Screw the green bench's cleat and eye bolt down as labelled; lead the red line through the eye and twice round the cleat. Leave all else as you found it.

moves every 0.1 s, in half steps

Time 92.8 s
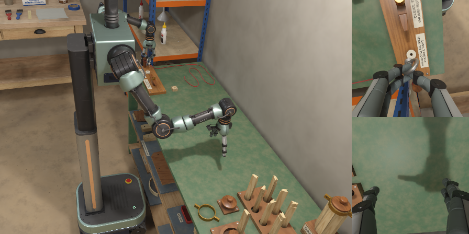C539 R576778545500600500474500596126t500425646i512574647m488574647e501741528 L475781760500600500400500492000t500502644i512495645m488497646e405692735

hold
hold
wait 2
L496494496
hold
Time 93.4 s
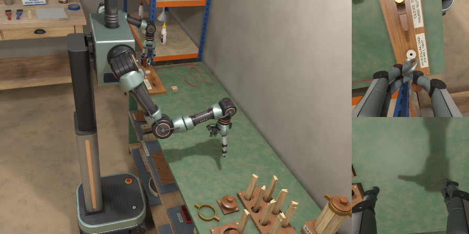C539 R576778545500600500474500596126t500425646i512574647m488574647e501741528 L475781760500600500400500492000t500502644i512495645m488497646e405692735

L497496494
hold
hold
L493502496
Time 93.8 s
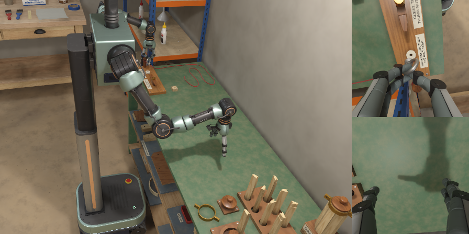C539 R576778545500600500474500596126t500425646i512574647m488574647e501741528 L475781760500600500400500492000t500502644i512495645m488497646e405691736

L490512493
L487522490
L487528490501498499500
L488532492
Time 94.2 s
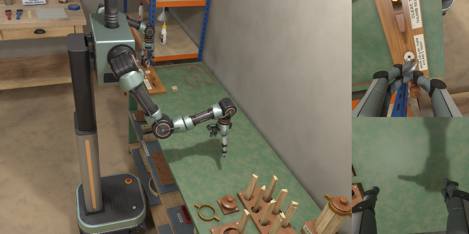C539 R576778545500600500474500596126t500425646i512574647m488574647e501741528 L473786759500600500400500492000t500502644i512495645m488497646e404695734

L493530493
L496524496
L497518497
L499516499
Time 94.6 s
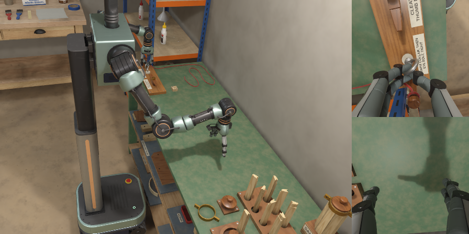C539 R576778545500600500474500596126t500425646i512574647m488574647e501741528 L472792758500600500400500491000t500502644i512495645m488497646e403704731

L500514500
L501510501
L506506503
L508506500
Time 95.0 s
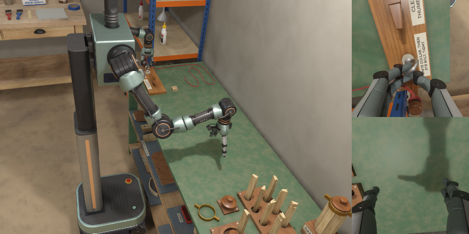C539 R576778545500600500474500596126t500425646i512574647m488574647e501741528 L473795759500600500400500491000t500502644i512495645m488497646e404710729

L508504500
L504502498
L500502500t500493496i500505498
Lt500491496
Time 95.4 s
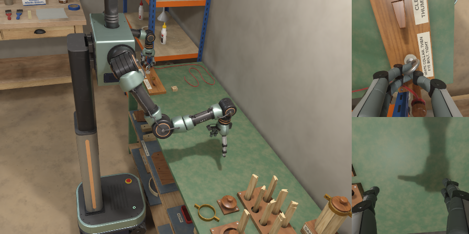C539 R576778545500600500474500596126t500425646i512574647m488574647e501741528 L474796759500600500400500491000t500502644i512495645m488496646e405714727

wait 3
Lt500492496m500508497
L500498500t500500498i500499499m500501498
Lt500515500i500487501m500487500
L501498499t500519501i500479502m500478501
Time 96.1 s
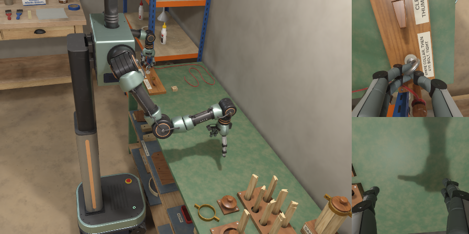C539 R576778544500600500474500596126t500425646i512574647m488574647e501741528 L475796759500600500400500491000t500504644i512493645m488495646e405714727

L501498499t500523502m500480501
L503498497t500516501i500484501m500483501
Li500493500m500492500
L501496499i500497500m500497500
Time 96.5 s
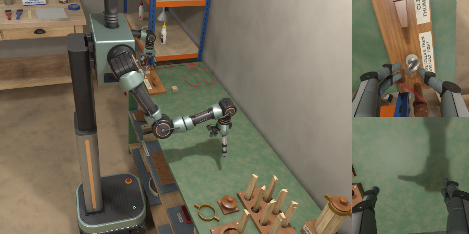C539 R576778545500600500474500596126t500425646i512574647m488574647e501741528 L475796759500600500400500491037t500526646i512473647m488473647e406715727

L506494505
L513492512i500501500
L526488513
L537486507
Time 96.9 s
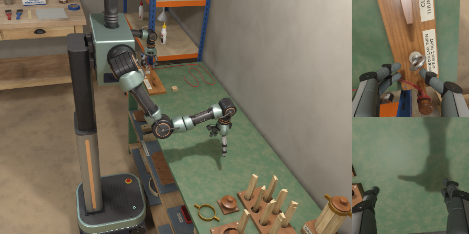C539 R576778545500600500474500596126t500425646i512574647m488574647e501741528 L478795761500600500400500491038t500528646i512473647m488473647e409718726

L541490492
L535494478
L522496465
L506498459
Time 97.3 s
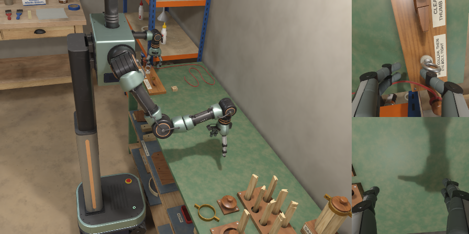C539 R576778545500600500473500596126t500425646i512574647m488574647e501741528 L486794758500600500400500491038t500528646i512473647m488473647e415723723

L485498461
L468498467
L457498484
L455500504t500504501
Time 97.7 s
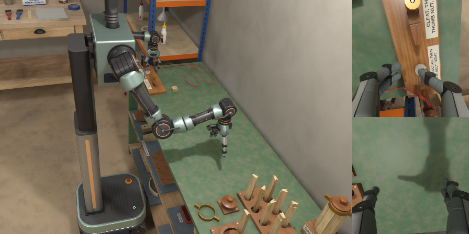C539 R576778544500600500474500596126t500425646i512574647m488574647e500741528 L482794752500600501400500492035t500525645i512473647m488473647e408719724

L463500525
L478498537t500504501
L498498542t500503500
L515498536
